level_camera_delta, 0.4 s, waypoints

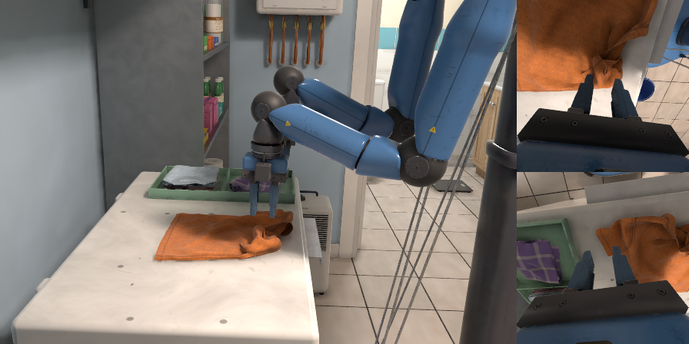R 68 375 1291, -5 100 1, 4 1 -100, 32. L 21 408 1077, -3 100 -1, 98 3 -17, 31. Base. Camera 502, 1 29 96, 100 -2 0

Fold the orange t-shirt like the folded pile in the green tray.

R497508510498508496500 L493509516501485496500 B500500500
